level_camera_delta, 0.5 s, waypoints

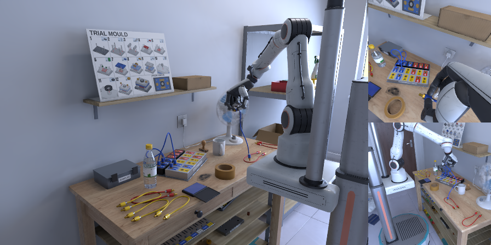R 287 322 1495, -9 90 -42, -79 20 58, 1, tips 25 48 155, 27 76 157, 10 64 89, -15 61 79, -31 59 72. Base. Camera 641, 0 25 97, 100 0 0

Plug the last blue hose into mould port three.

R443464492499500500499t504532481i506471478m500500500r501500500l501500500 B500500500
